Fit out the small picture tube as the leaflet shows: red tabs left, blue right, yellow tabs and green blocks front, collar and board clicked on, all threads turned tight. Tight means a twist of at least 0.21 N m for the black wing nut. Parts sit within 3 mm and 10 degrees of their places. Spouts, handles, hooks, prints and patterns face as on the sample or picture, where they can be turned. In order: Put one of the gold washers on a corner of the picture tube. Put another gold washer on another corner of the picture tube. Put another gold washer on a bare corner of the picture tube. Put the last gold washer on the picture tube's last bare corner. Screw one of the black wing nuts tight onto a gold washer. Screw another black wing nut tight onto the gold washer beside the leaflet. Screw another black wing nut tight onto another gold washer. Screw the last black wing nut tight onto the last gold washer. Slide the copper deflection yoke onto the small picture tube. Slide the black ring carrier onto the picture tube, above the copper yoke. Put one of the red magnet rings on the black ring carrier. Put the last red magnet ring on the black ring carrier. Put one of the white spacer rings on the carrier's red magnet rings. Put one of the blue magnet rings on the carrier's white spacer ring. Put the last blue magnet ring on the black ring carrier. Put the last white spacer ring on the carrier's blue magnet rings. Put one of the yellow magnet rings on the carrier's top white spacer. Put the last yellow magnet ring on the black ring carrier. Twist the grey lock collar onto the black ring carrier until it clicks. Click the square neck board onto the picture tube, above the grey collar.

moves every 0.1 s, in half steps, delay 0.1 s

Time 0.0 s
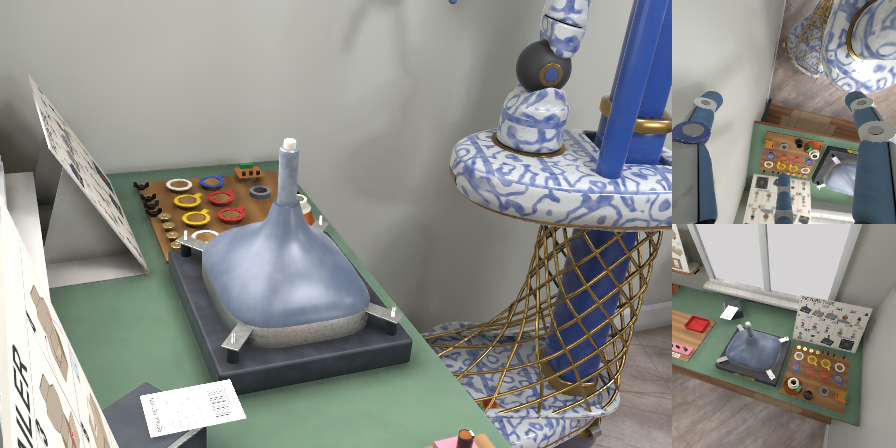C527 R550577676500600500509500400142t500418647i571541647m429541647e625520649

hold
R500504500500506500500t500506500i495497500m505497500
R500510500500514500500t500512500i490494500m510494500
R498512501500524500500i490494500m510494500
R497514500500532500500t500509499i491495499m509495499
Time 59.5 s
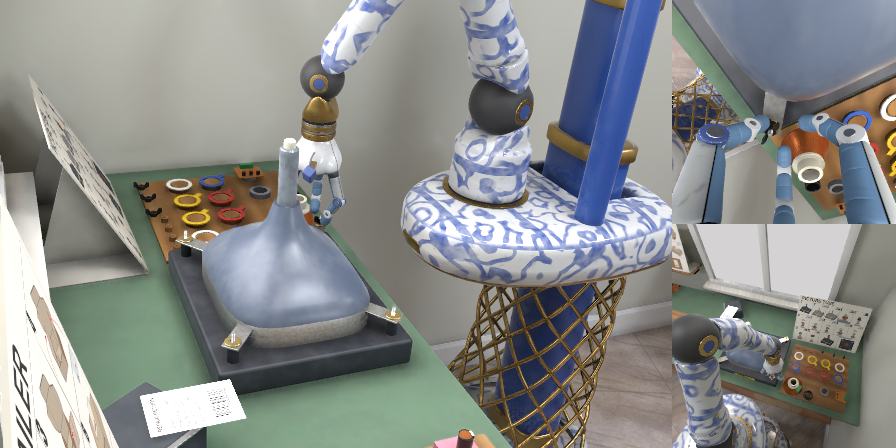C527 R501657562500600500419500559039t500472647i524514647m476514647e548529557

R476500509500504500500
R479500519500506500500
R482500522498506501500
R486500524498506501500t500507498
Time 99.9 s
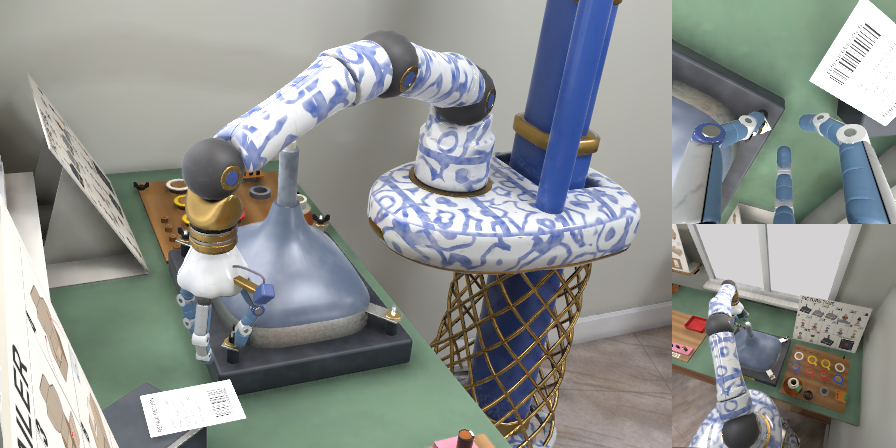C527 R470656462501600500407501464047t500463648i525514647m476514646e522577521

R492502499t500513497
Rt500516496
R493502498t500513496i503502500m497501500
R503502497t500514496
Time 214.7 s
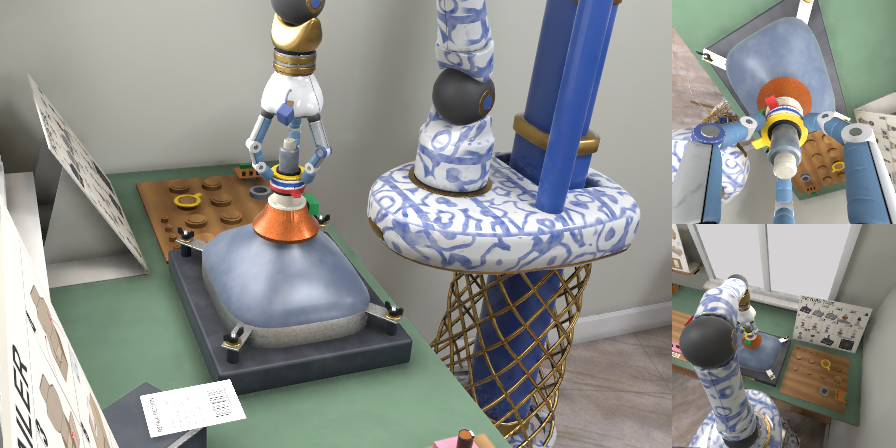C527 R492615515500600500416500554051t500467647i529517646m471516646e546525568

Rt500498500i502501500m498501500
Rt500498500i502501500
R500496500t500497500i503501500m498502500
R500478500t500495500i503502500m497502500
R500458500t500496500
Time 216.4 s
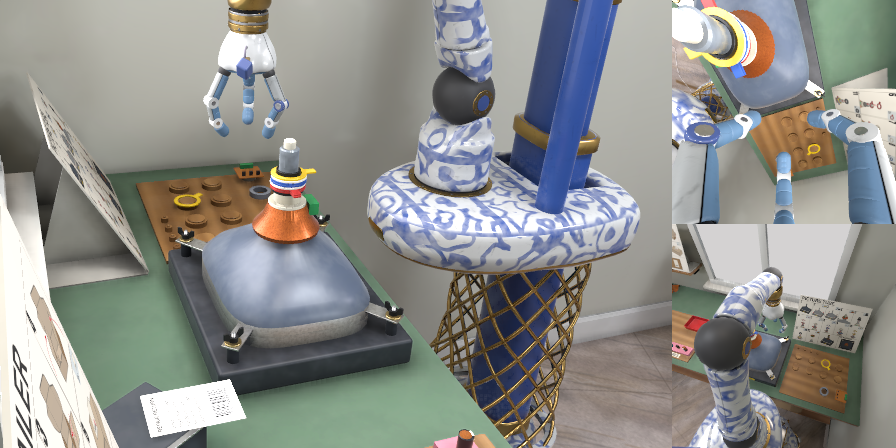C527 R471611543500600500410501544061t500462647i533519647m467519647e540525574

R453572576501494502500
R455572578501494502500
R456570579501494502500
R456572579501492502500
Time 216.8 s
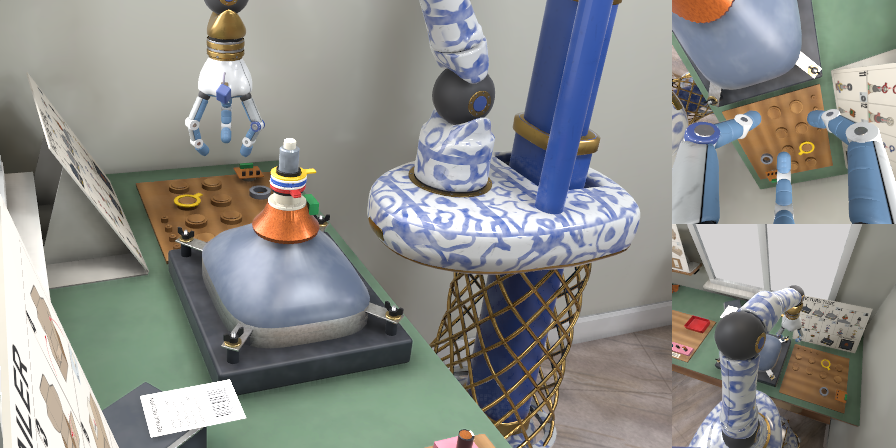C527 R461626559501600500408501540061t500462647i533519647m467519647e529529575

R458572578501492502500
R459572577501494502500
R459572580498494501500
R459572580498494501500
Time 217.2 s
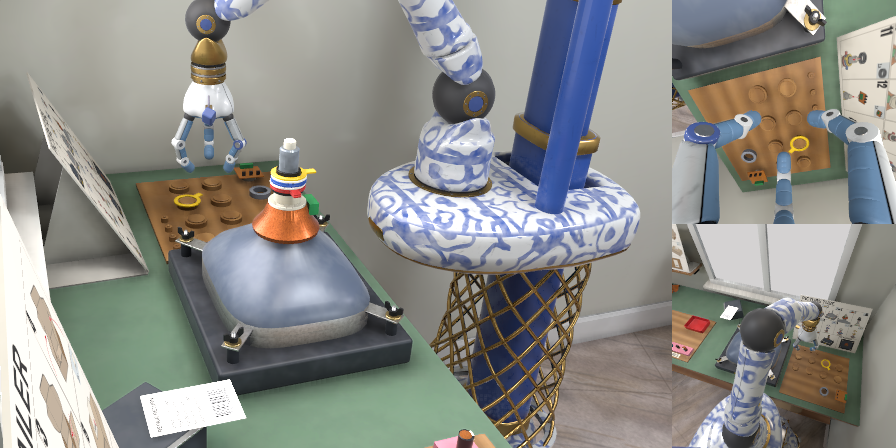C527 R452642576501600500406501535061t500462647i533519647m467519647e516536579

R460572578501494502500
R460572578501494502500
R462572577501492502500
R467570573500492503500
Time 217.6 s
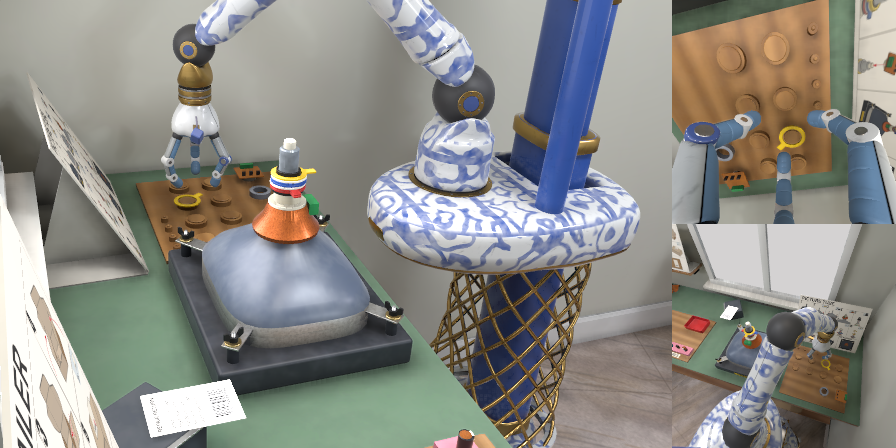C527 R443658593501600500405501530061t500462647i533519647m467519647e503547586

R474556554
R485538533501496502500
R493520516
hold
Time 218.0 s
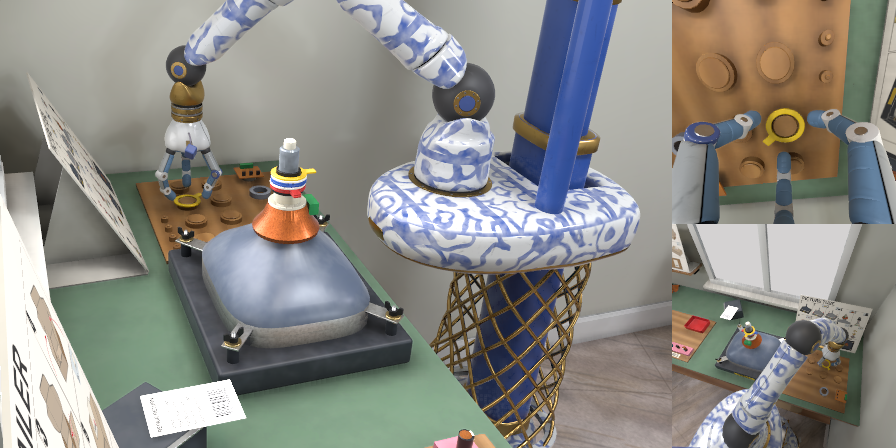C527 R438668603501600500403501526061t500462647i533519647m467519647e498554591

hold
hold
hold
R502512499
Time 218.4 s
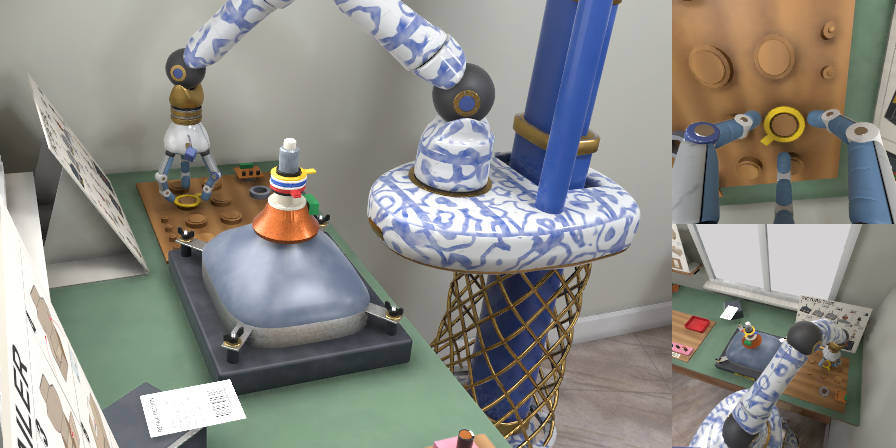C527 R438669603500600500403500526061t500462647i533519647m467519647e498554591

R502524499t500503500i498499500m502499500
R500522500t500505500i496498500m504498500
R500514500t500505500
Rt500505500i496498500m504498500
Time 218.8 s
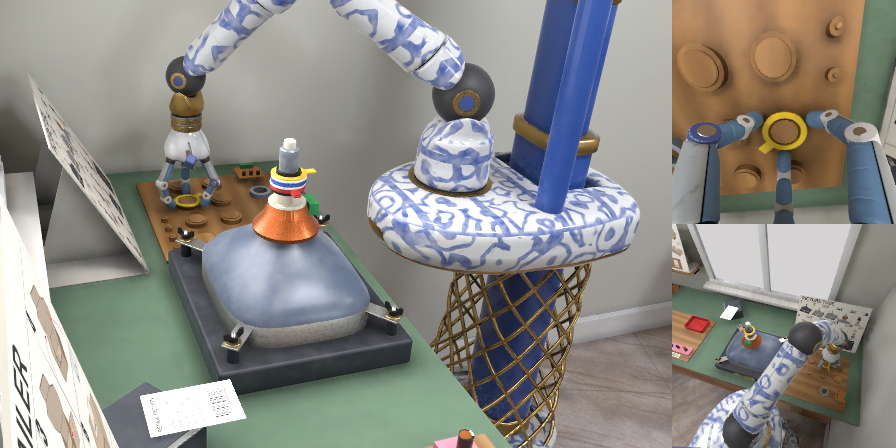C527 R438673603500600500403500526054t500466647i531518646m469518647e496556591

R500502500t500505500i496498500m504498500
Rt500505500i496498500m504498500
R500498500t500502499i498499499m502499499
R502488499t500504498i494496498m506496498
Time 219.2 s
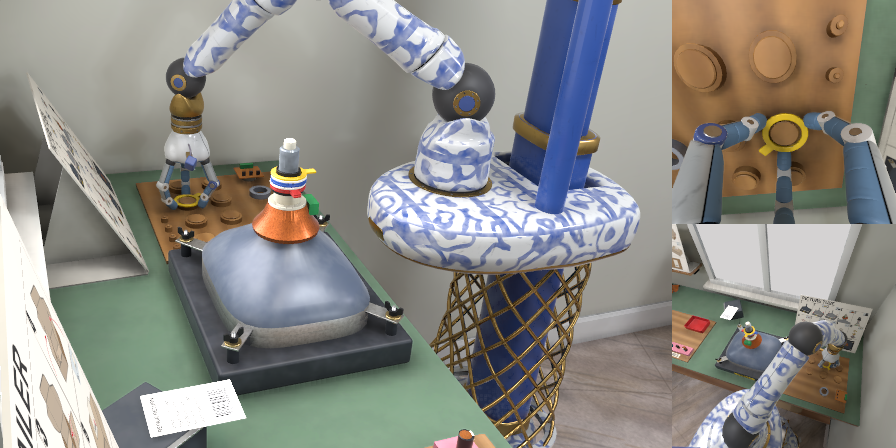C527 R438673603500600500403500526049t500469647i529517647m471517647e496556591

R502476496
R504462486500504500500
R511454476500508500500
R519438459500512500500
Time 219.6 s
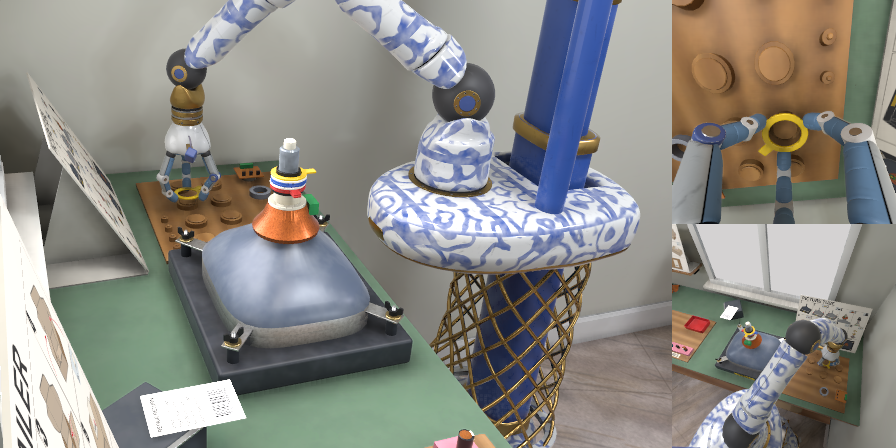C527 R439666601500600500404500529048t500469646i528516646m472516646e500551589

R526426446499514498500
R529420438500514500500
R531420434500514500500
R533422430499514498500
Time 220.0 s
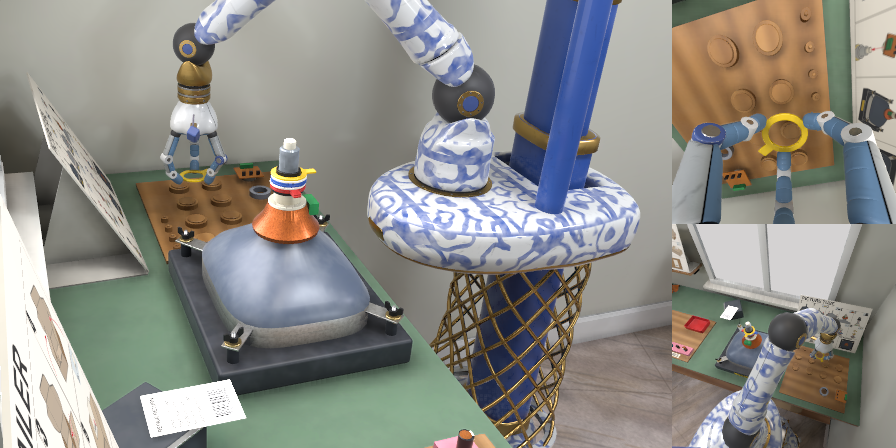C527 R445649588499600500408499539048t500469646i528516646m472516646e511540582

R534424431500514497500
R537424429500514497500
R539424427499514498500
R539428427499514498500
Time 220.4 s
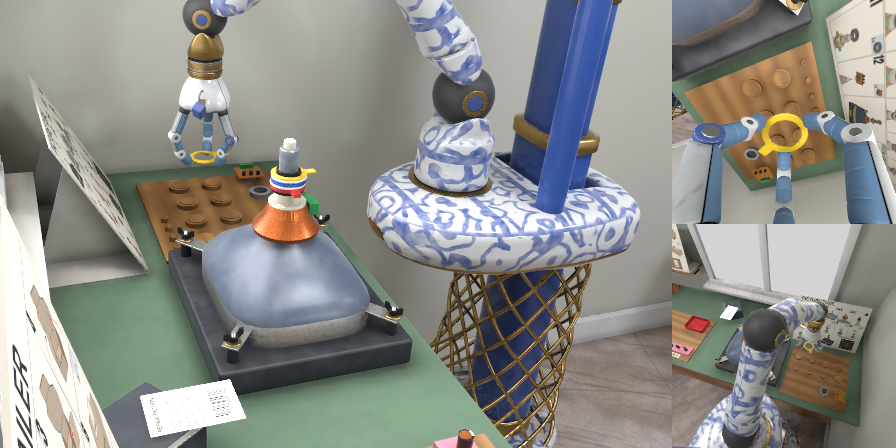C527 R453633573500600500412500548048t500469646i528516646m472516646e524532577

R539430427502514499500
R541430423502514499500
R542432422499514498500
R542436425499514498500
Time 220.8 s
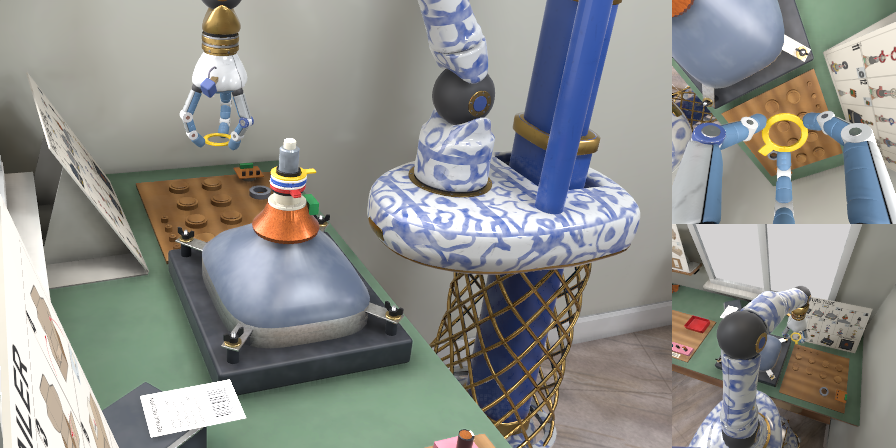C527 R462619557500600500418499557048t500469646i528516646m472516646e535527574

R545436425499514498500
R548438423499514498500
R550442421499514498500
R552446422500514500500
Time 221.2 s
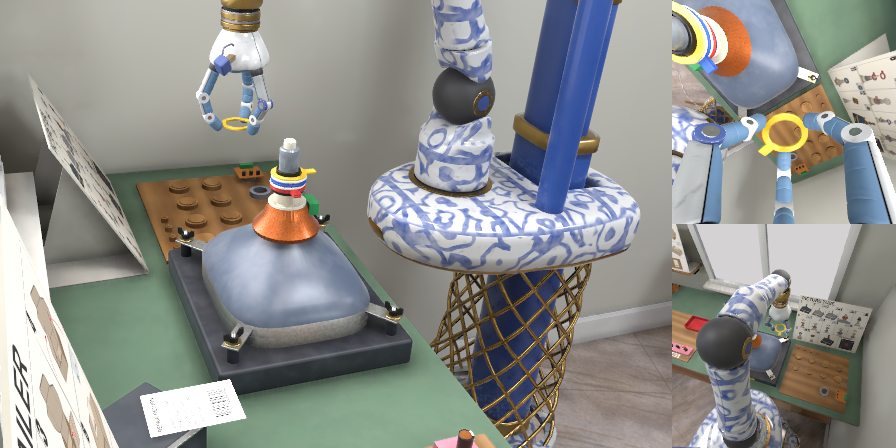C527 R472605540500600500425500566048t500469646i528516646m472516646e543524574

R554450420500514500500
R558458419499514498500
R560466421499514498500
R556486432499514498500
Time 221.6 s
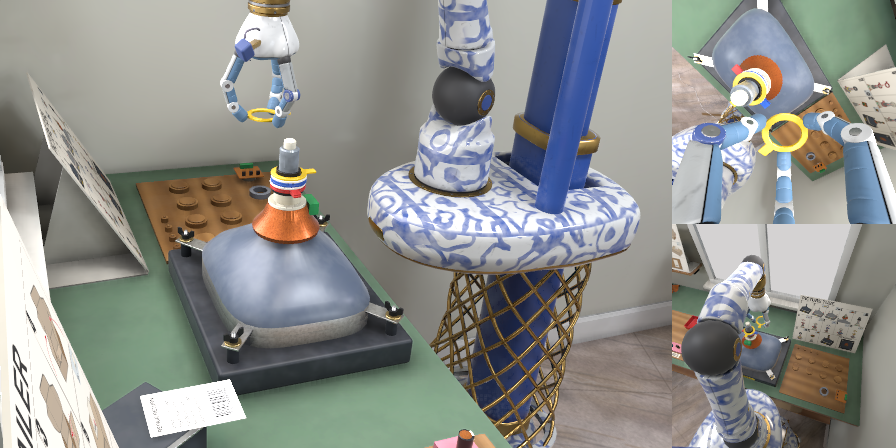C527 R484596524499600500432500573048t500469646i528516646m472516646e548523572

R548506445500514497500
R532522466500512497500
R516526485500510500500
R505516496
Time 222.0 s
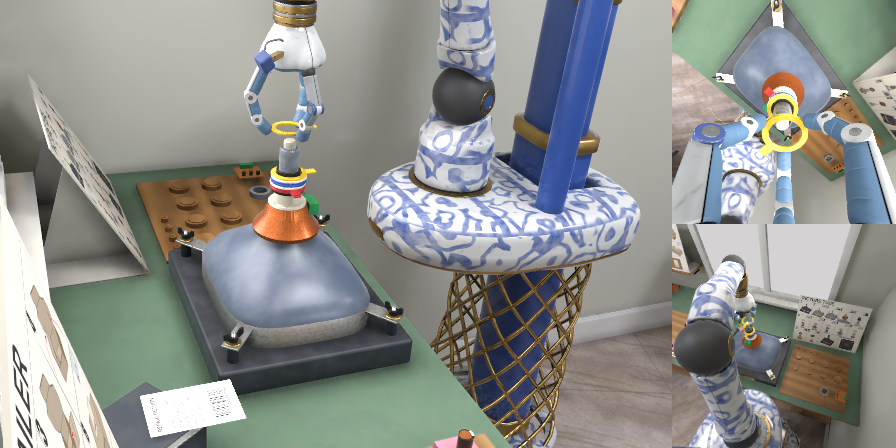C527 R492599516500600501439500579048t500469646i528516646m472516646e549523570

R502506499
hold
hold
R500512500
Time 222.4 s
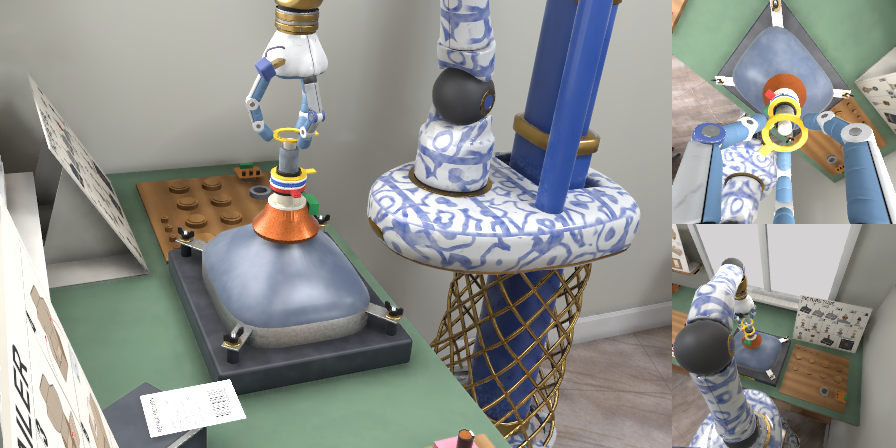C527 R492600515500600500439500579048t500469646i528516646m472516646e549523570

R500526500
R500544500
R500554500
R500546500
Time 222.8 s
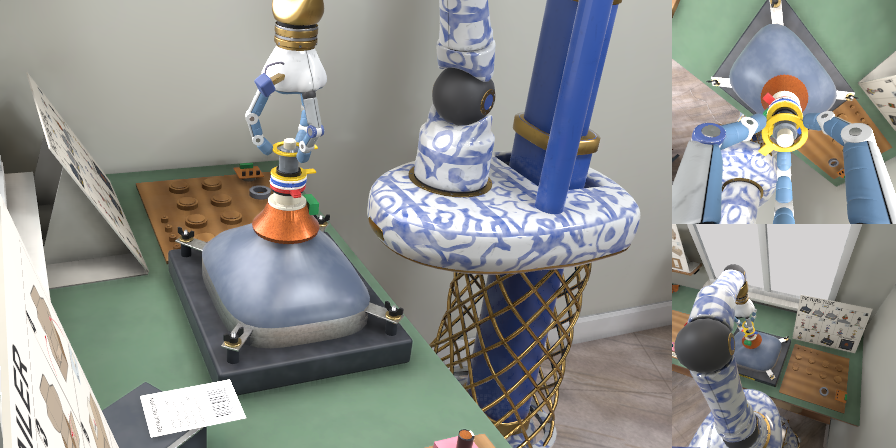C527 R492609515500600500439500579048t500469646i528516646m472516646e548524568

R500528500
R500514500
R499506498
hold
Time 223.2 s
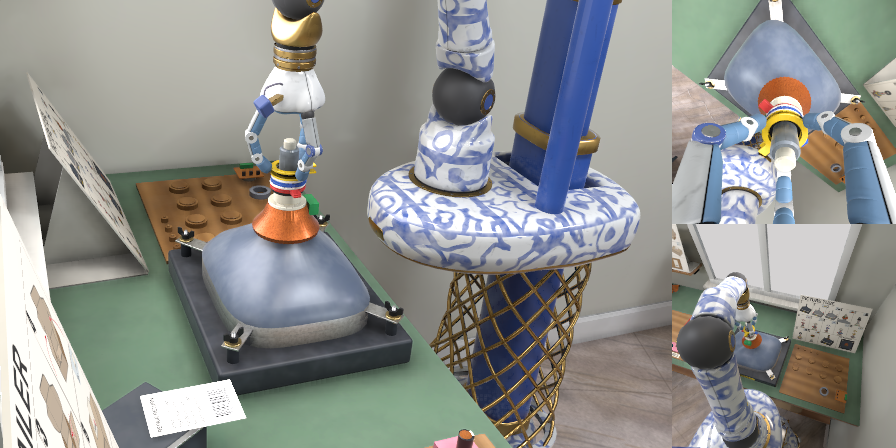C527 R492613515500600500439500579048t500469646i528516646m472516646e547524567

R502500499
R503500500
R503502503
R500502503
R497500503
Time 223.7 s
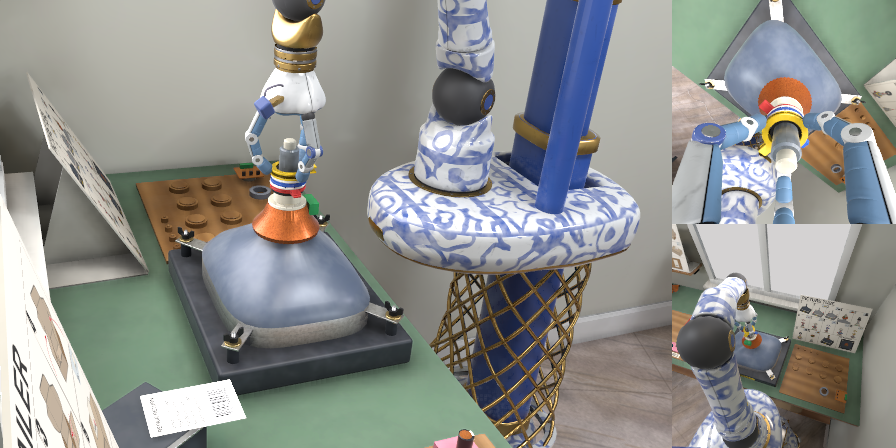C527 R492613515500600500439500579048t500469646i528516646m472516646e547524568

R498500501
R502502499
hold
hold
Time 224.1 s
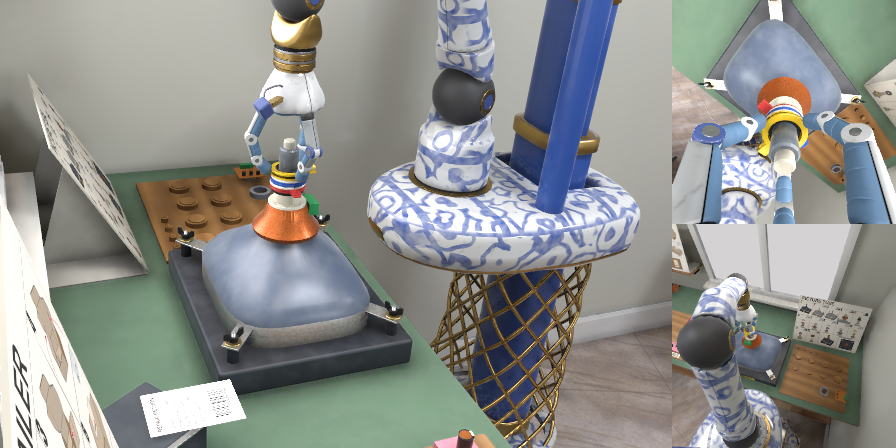C527 R492614515500600500439500579048t500469646i528516646m472516646e547524567

hold
Rt500502499i497499499m503499499
R500500500500498500500t500501500i499500500m501500500
Rt500499500i501500500m499500500
Rt500498500i502501500m498501500
Rt500497500i502501500m498501500
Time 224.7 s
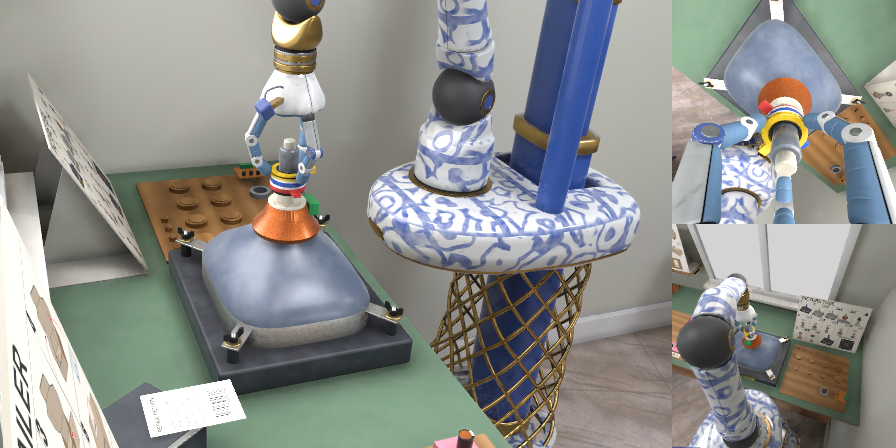C527 R492614515500600500438500579051t500468646i529517647m471517647e547524567

R500496500t500497500i503502500m497502500
R500480500t500495500i503502500m497502500
R498460501
R498434504t500497500m498501500
